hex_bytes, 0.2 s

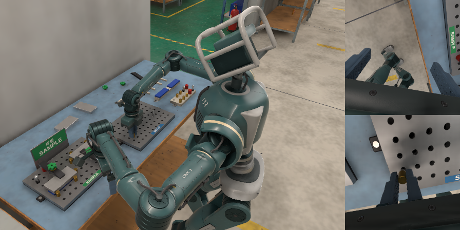R -149 879 1016, 0 100 1, 52 -1 86, 15. L -187 746 629, 0 100 0, -46 0 89, 110. Base. Camera 941, 3 60 80, 100 -5 0

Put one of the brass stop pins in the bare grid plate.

7EA80C81F800800800FF0800800800800800800000800800800
